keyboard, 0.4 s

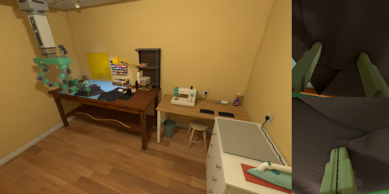R -1097 941 2181, -1 100 1, -93 -1 37, 0. L -1323 929 2269, 1 100 0, 93 -1 -37, 63. Base. Camera 958, -1 42 91, 100 3 0

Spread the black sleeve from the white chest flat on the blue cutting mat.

R> d6 s3
